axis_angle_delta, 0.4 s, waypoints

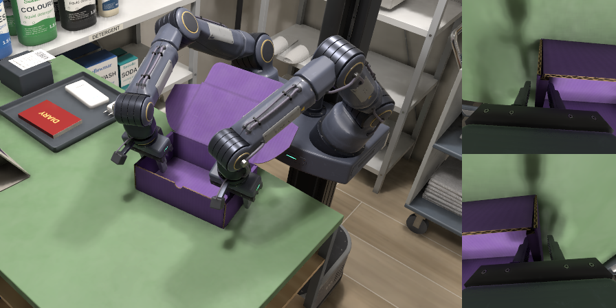R 563 -119 25, -34 -5 -94, 17 -98 -1, 34. L 517 116 26, -37 -6 -93, 17 -99 0, 34. Base. Camera 1268 600 881, -64 -44 -63, -62 78 8

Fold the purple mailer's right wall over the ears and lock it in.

right position: 0.0 -0.1 0.8; rotation: 0.01 0.95 -0.32 0.2
left position: 0.0 0.1 0.8; rotation: -0.09 0.99 -0.11 0.9
base: 0.0 0.0 0.0
